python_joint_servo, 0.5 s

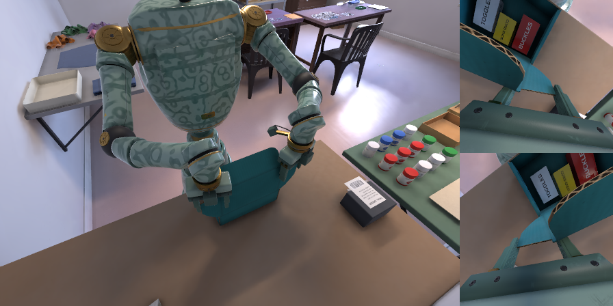R joints 61 18 -50 79 103 -135 -69, 532 -138 183, -1 1 -100, 28 96 1, 69. L joints 64 20 -55 79 106 -134 -69, 528 139 182, -2 1 -100, -27 96 2, 69. Torso joints 380. Base. Camera 837 -214 723, -63 28 -72, 43 90 -2
right.servo_j([1.068, 0.320, -0.880, 1.382, 1.802, -2.363, -1.209])
right.gripper.move(0.069)
left.servo_j([1.112, 0.343, -0.968, 1.384, 1.844, -2.333, -1.197])
left.gripper.move(0.069)
torso.move(0.380)
base.move(0.000, 0.000, 0.000)

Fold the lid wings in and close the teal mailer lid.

right.servo_j([1.047, 0.359, -0.901, 1.489, 1.841, -2.353, -0.930])
right.gripper.move(0.068)
left.servo_j([1.108, 0.386, -1.010, 1.487, 1.876, -2.297, -0.930])
left.gripper.move(0.068)
torso.move(0.379)
